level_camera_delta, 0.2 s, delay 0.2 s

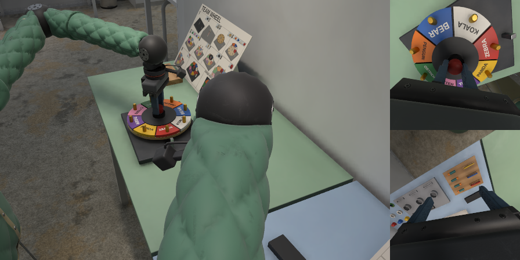R 43 419 316, 0 100 0, -15 0 99, 110. L -129 621 952, 0 100 0, -30 0 -95, 31. Base. Camera 706, 0 60 80, 100 1 0

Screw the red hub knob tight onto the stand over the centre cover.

R500500500500500500500 L500501500500504500518 B500500500
